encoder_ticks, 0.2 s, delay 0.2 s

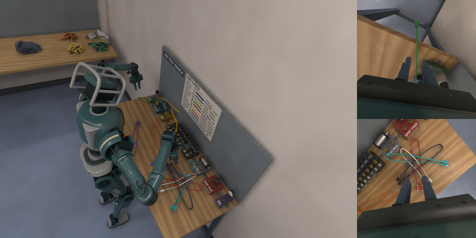R joints 135 89 -110 132 -90 103 -106, 336 -380 288, 26 -16 -95, -54 -84 0, 27. L joints 97 70 -112 65 -69 73 -90, 482 526 115, 9 -19 -98, 98 18 5, 27. Torso joints 462. Base. Camera -137 -939 1344, 44 56 -70, 85 -50 13
3587,3057,793,3554,1027,3223,840,27,3147,2840,774,2783,1264,2883,1027,27,462,0,0,2048

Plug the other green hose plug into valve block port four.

3587,3058,792,3554,1027,3223,840,27,3102,2820,780,2721,1325,2871,1108,27,462,0,0,2048
